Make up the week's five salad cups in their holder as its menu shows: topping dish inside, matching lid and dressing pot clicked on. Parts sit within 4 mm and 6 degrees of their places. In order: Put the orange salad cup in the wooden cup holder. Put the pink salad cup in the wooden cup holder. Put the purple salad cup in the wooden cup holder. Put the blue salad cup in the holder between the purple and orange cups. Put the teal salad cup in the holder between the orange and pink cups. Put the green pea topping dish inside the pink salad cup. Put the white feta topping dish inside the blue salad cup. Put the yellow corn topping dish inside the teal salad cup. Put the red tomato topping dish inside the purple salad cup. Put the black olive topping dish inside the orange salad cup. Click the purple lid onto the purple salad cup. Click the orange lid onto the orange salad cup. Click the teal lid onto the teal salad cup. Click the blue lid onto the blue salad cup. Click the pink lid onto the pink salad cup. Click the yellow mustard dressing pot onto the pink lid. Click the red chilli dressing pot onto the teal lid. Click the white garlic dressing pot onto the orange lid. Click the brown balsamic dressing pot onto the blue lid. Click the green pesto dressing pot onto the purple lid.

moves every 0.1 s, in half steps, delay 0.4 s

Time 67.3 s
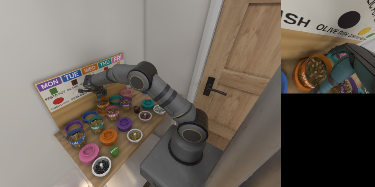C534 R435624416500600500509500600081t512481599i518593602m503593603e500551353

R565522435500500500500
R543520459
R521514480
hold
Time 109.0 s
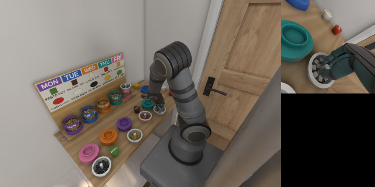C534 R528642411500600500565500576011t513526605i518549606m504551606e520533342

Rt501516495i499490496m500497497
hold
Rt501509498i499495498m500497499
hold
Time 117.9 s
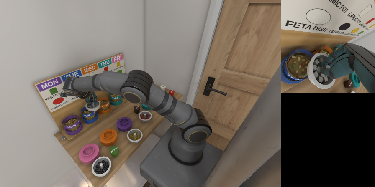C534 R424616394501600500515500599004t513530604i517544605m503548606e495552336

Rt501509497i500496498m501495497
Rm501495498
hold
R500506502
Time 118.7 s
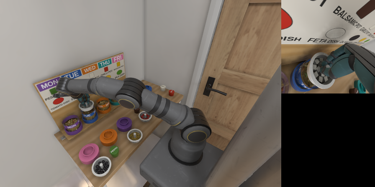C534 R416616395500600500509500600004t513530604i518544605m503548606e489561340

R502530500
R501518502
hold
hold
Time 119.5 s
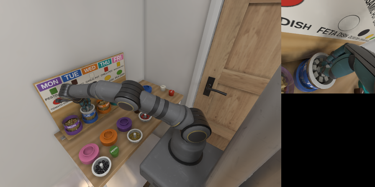C534 R416624395500600500509500600004t513530604i518544605m503548606e488563339

R502500500
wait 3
R501498502t501504499i500498499m500497499
Rt500501500i500500501m500499500
R501496502t500499500i500501500m500501500
Rt500499500i500501500m500502500
R502492500t500498499i500502499m500503499
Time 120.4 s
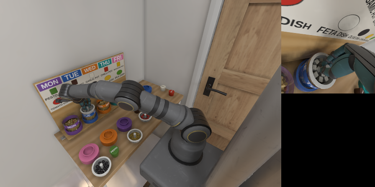C534 R416624395500600500509500600004t513530604i518544605m503548606e488563339

R502486500t500497500i500503500m500503500
R502474500t500492500i500512500m500509500
R501458502t500492500i500512500m500509500
R518460494t500495500
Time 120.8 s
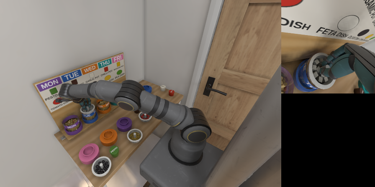C534 R416624395500600500509500600007t513528605i518545605m503550606e488562339

R546478480500502500500
R577502463500506500500t500499500
R597516453498508500500
R609524448498510500500
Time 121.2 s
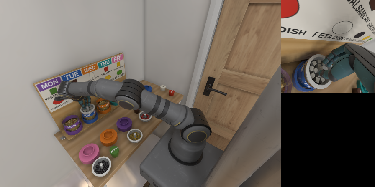C534 R416620395500600500509500600022t513521604i518555605m503557606e489561340

R613526447498512500500
R613526447500512498500
R611526446500512498500
R611526448500512498500
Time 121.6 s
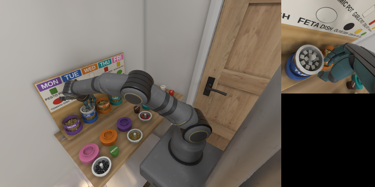C534 R427618390500600500512500599028t513519604i518559605m503560605e496549333

R611528446499514498500
R613526449499514498500
R611526448499514498500
R611526448500512500500
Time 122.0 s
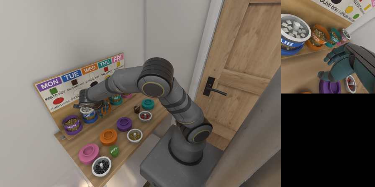C534 R447623380499600500519500598028t513519604i518559605m503560605e509538327

R607528449500512500500
R595530455500510498500
R574530466500510498500
R548522479
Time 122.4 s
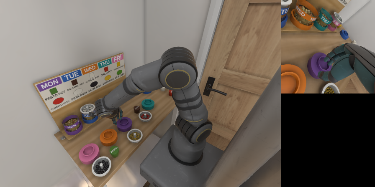C534 R468628370500600500527500596028t513519604i518559605m503560605e522532326

R523512489
hold
hold
R500500502
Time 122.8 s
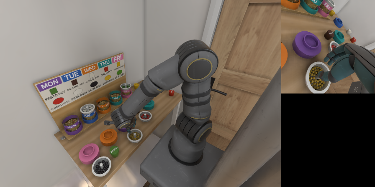C534 R485633361500600500533500594028t513519604i518559605m503560605e532529329

hold
R499510504t500505500i499497500m500494499
R499532504
R500542502i500497500m500495500
R500538502t500504500i500497500m500496500
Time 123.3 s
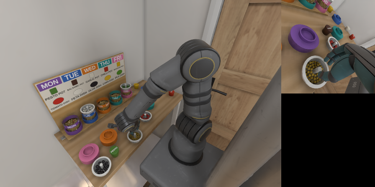C534 R488635360500600500534500594028t513519604i518559605m503560605e532528329

R500522502i500497500m500496500
Rt500503500i500497500m500495500
Rt500503500i500496500m500495500
Rt500504500m500495500
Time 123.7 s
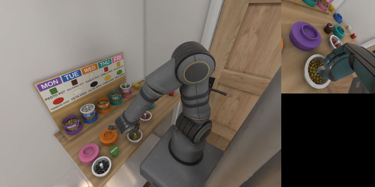C534 R488639360500600500534500594020t513523604i518556605m503555605e528530326

Rt500504500i500496500m500495500
Rt500499500i500496500m501500500
hold
Ri500496500
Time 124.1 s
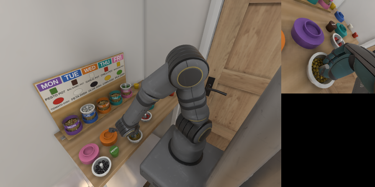C534 R488642360500600500534500594012t513527604i518552605m503550605e525531325

Rt500503499i500499499m500498499
Rt500509498i500497499m500496499
hold
Rt500509498i499496499
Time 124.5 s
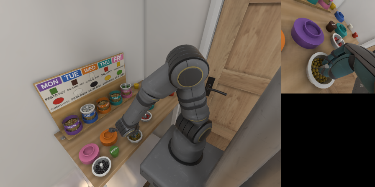C534 R488642360500600500534500594009t513527605i518548605m504548606e525531325

R499486504498498500500t500509497i499495498m500496498
R498462508498496500500t500509497m500495498
R490434524500486500500
R478416550500476500500
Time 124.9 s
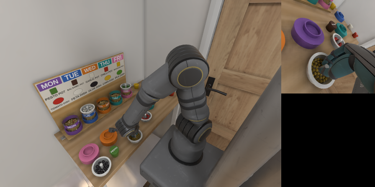C534 R488642360500600500534500594006t513529604i518547605m504548606e525531325

R465418578500466500500
R454432600500462500500t500511497i500494498m500495498
R449452611500460500500t500512496i500493497m500494497
R446464617502460500500t500513496
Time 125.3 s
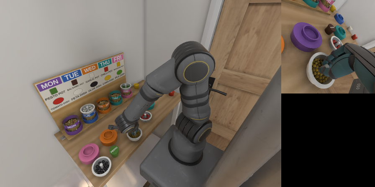C534 R487636361500600500531500595005t513529604i517547605m503547605e531529329

R445472620502460500500
R442474622502460500500
R442474622500460500500
R442472622501460502500
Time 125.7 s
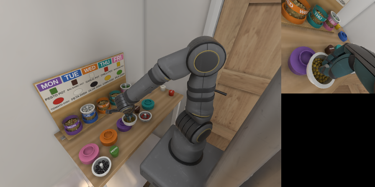C534 R480624377500600499509501600005t513530604i518547605m503547605e539527335

R442472622501460502500
R442474622501460502500
R442480624501460502500
R442486622500462502500
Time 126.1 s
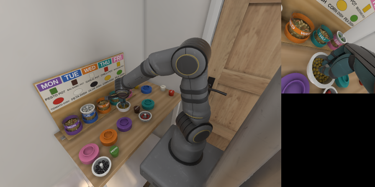C534 R470619398501600499485501599004t513530604i518546604m502547605e530529335

R448500607500464502500
R461520579500470502500
R476528548499480504500
R489520522
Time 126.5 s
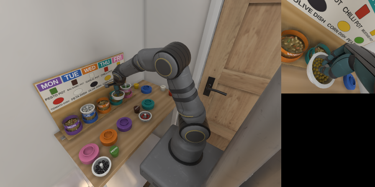C534 R459614420501600500461501592004t513530604i518546604m502547605e519534344

R494508507
hold
hold
R500500500500500500500
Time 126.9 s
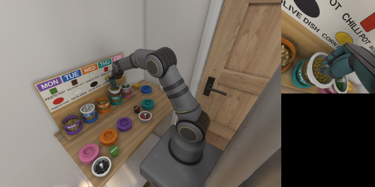C534 R452615436501600500444501583004t513530604i518546604m502547605e515541358

R502504500
R500510498
R500518498
R500526498
R500530500
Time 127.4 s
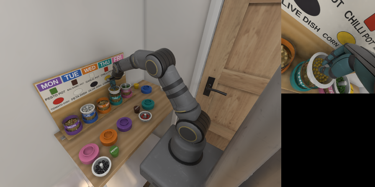C534 R451616436500600499443500582004t513530604i518546604m502547605e515542360

R502532500
R502524500t499512496i499494498m501493497
hold
R500504500
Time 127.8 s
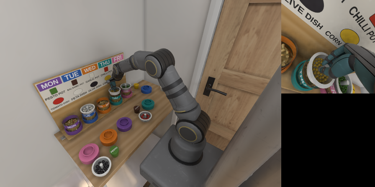C534 R451619436500600500443500582004t513530604i518546604m502547605e514543360

hold
hold
Rt499509497i500496499m501495498
R500500502t500503499i500499499m500498499
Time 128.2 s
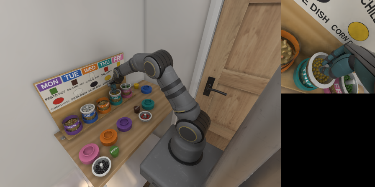C534 R451624436500600499443500582004t513530604i518546604m503547605e513544361

Rt500499500i500501500m500501500
R500498500t500499500i500501500m500501500
R502496500t500499500i500502500m500502500
R502490500t500498500i500503500m500503500
R501482502t500494500i500506500m500507500
R500466502t500491500i500510501m500510500
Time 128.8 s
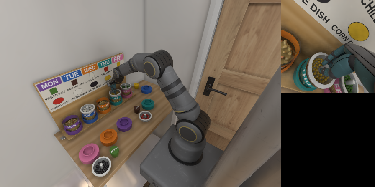C534 R451624436500600500443500582007t513528605i518547605m502548605e513544361

R504456499500498500500t500493500m501508500
R525464483500492500500
R548482464500482500500i500503500
R568504448500472500500
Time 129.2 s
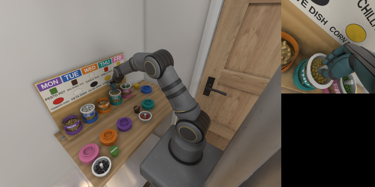C534 R451622436500600499443500582015t513524605i518552605m502553606e514543360

R576516442500462500500i500501500
R580524439500458500500
R580528439500456500500
R580528439498456500500
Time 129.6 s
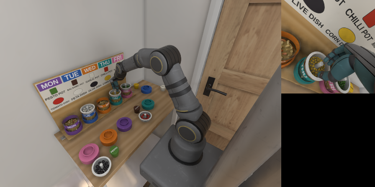C534 R457617432500600500438500578028t513519605i518559605m503560606e519539358

R578530440498456500500
R578530440498456500500
R580530441498458500500
R580530439498458500500
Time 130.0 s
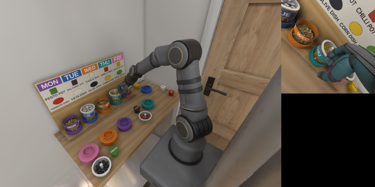C534 R471621421500600500420500560028t513519605i518560605m503560606e533533356

R578528440500456500500
R578530440500456500500
R576532442498458500500
R565534452498464500500
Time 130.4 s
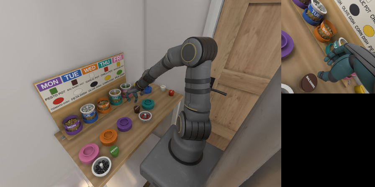C534 R485626410500600500407500537028t513519605i518560605m503560606e543530353

R548530462498470500500
R527520480498482500500
R513510491
hold
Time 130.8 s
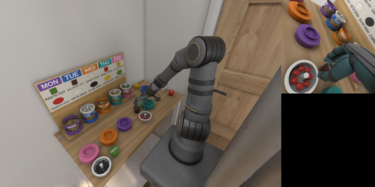C534 R499632399500600500401500511028t513519605i518560605m503560606e546529349

hold
R498500501500500500500
hold
hold
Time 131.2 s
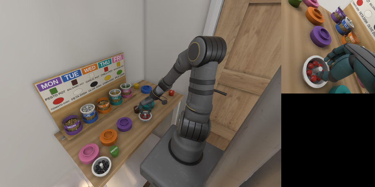C534 R504635395500600500400500500028t513519605i518560605m503560606e548529350

R500502502t500503500i500497500m500497500
R500518502t500505500i500494500m500494500
R498536501t500505500
R498538500t500505500i500494500m500494500
R498528500t500504500i500494500m500494500
R500514500t500504500i500494500m500494500
Rt500504500i500494500m500494500
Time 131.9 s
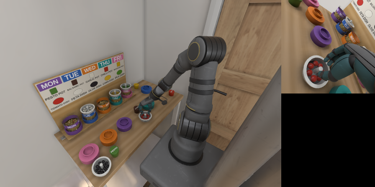C534 R504636395500600500400500500023t513521605i518557606m503557606e548530351

Rt500505500i500494500m500494500
Rt499500500i500494500m500499500
Rt500504498i500497498m500498498
Rt500510497i499494497m500496498
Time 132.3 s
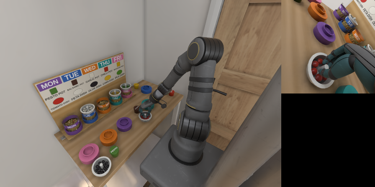C534 R504642395500600500400500500011t513526605i518550606m503550606e550532357

Rt501513495i499493496m500495497
Rt501510497i499495498m500496498
hold
hold
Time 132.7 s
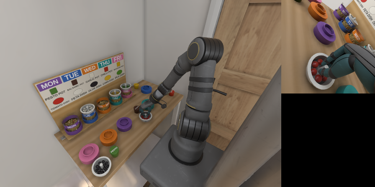C534 R504642395500600500400500500007t513527605i518545606m503547606e550532357

R494488499
R484468496500498500500
R460448486500496500500
R430440475500492500500
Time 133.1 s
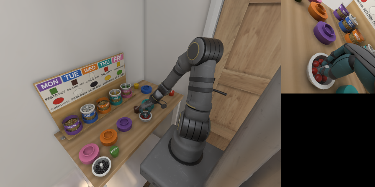C534 R504642395500600500400500500005t513529604i517545605m503547605e550532357

R405444467500490500500
R389454463500488500500
R383462464500488500500t500511497i500494497m501496498
R381466465500490500500t500513496i500493497m501495498
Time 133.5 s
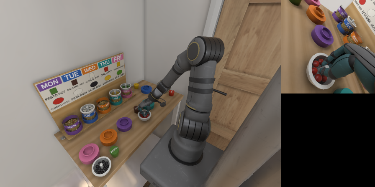C534 R501637394500600500400500499005t513529604i517545605m503547605e548530352

R380466467500490502500i500492497
R380466469500490502500
R377466473500488502500i499493497
R376466475500488502500t501512496m501494497
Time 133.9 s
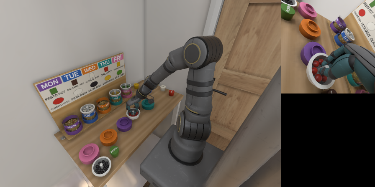C534 R483628388501600500400501492004t513529604i517545605m503547605e543529347

R376468477500488502500
R378468477500490502500
R378468479500490502500
R377468481500490502500
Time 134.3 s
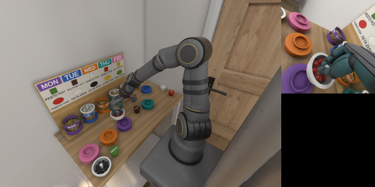C534 R461622382501600500401501486003t513530604i519543605m503548606e538530352

R377470483500490500500
R376472485502488500500
R376478487501488502500
R377490489501490502500
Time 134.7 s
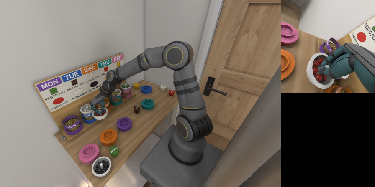C534 R438616378500600500402500478003t513530604i518543604m504548606e528535359

R395508493500492502500
R427530495500492502500t502512496i499495498m500493496
R461534499
R485522503
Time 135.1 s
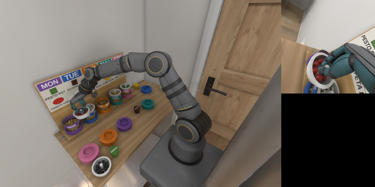C534 R416612375501600500404501471003t513530604i518543604m504548606e512545362

Rt501508498i499497499m500495498
hold
R502498500500500500500
hold
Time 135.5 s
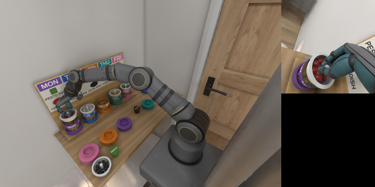C534 R400615373501600500406500466003t514530604i518544605m503547605e499559362

hold
R501514502
R501532502
R501540502
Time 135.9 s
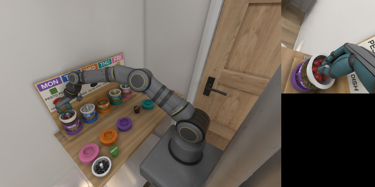C534 R400616373500600500406500466004t514529604i518544605m503547606e498560363

R500532500
R502520500
hold
hold
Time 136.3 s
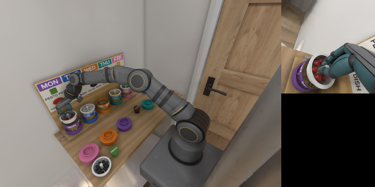C534 R400619373500600500406500466004t514529604i518545605m503547606e498561363

hold
Rt500506498i500497499m501496498
Rt500502499i500499499m500499499
R500496500t500499500i500501500m500501500
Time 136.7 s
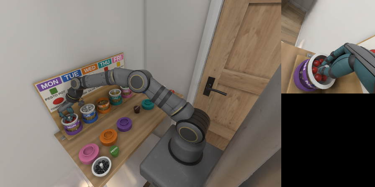C534 R400624373500600500406500466004t514529604i518545605m503547606e497562364

Rt500499500m500501500
R502494500t500498500i500502500m500502500
R501490502t500498500i500503500m500502500
R501480502t500495500i500508500m500507500
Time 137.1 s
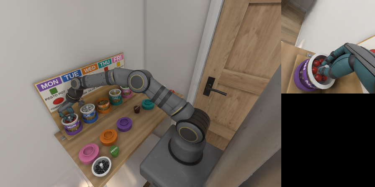C534 R400624373500600500406500466005t514529604i518545605m503548606e497562364

R500466502t500491500i500512500m500510500
R505456497t500493500
R524468477500494500500
R546490455500490500500t499499500
